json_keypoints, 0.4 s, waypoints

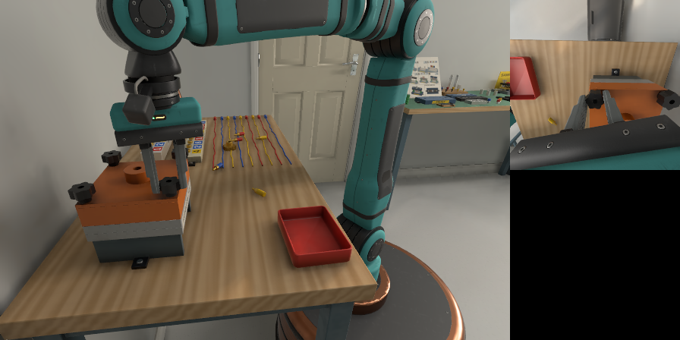R 460 386 145, 0 0 -100, 87 49 0, 29. Camera 273 731 349, 14 -88 -45, -99 -15 -1
{"arm": {"points": [460.3, 385.6, 264.5, 438.8, 373.7, 144.5, 481.8, 398.0, 144.5]}}

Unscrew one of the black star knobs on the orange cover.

{"arm": {"points": [460.9, 385.2, 264.0, 460.9, 375.1, 144.0, 460.1, 395.4, 144.0]}}
